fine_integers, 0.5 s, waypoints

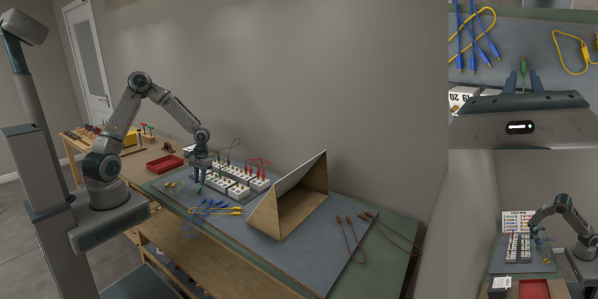R 415 -169 74, -20 -3 -98, -14 99 0, 28. Base. Camera -227 -967 629, 67 65 -36, 68 -73 -4
41483,-16909,7379,1999,-29320,170,2790,0,0,0

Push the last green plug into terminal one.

41389,-16962,6984,1475,-29132,156,2790,-1,-1,1
